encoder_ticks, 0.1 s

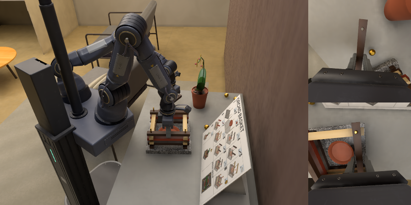R joints 92 7 31 137 -35 24 23, 163 -418 117, -1 1 -100, -81 -58 0, 27. L joints -30 87 40 61 -62 69 79, 408 -241 69, 1 0 -100, -2 -100 0, 19. Torso joints 572. Base. Camera -518 -966 937, 59 54 -59, 64 -76 -6
3098,2126,2405,3606,1653,2316,2313,27,1707,3038,2505,2742,1341,2838,2943,19,572,0,0,2048

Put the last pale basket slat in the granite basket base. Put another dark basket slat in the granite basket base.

3105,2113,2412,3607,1677,2321,2291,27,1707,3037,2505,2742,1341,2838,2943,0,572,0,0,2048
